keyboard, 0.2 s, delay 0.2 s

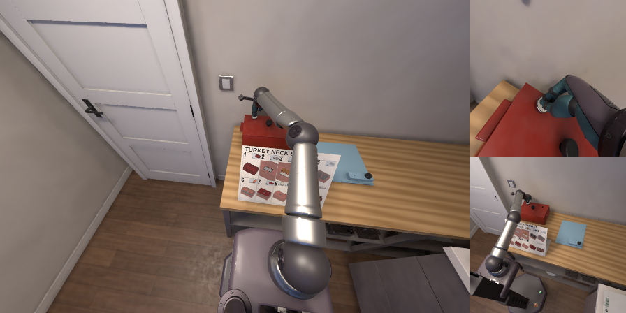R 127 631 806, -1 100 0, 11 0 99, 0, tips 15 45 124, 24 49 125, 7 49 124, -10 42 57, -22 41 52. Base. Camera 791, 0 80 60, 100 0 0

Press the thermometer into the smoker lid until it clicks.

> a1 r4 s1 thumb 0 1 -1 index -1 -2 -2 middle 0 -1 -1
